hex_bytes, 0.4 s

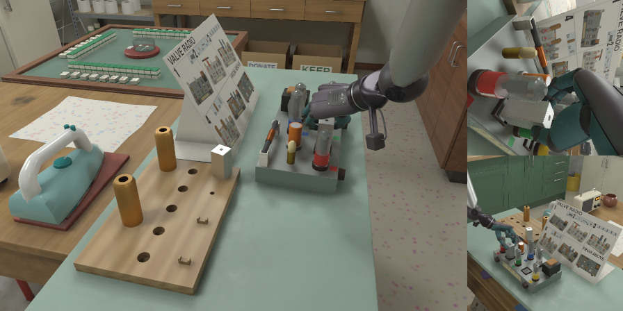R 203 402 717, 18 76 63, -96 1 27, 28, tips 15 25 124, 23 68 125, 6 68 125, -10 43 56, -22 42 51. Base. Camera 525, -1 56 83, 100 1 0

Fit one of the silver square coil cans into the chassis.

8337FD840800800800DBA800800800800800800800800800800800800800800800800800800
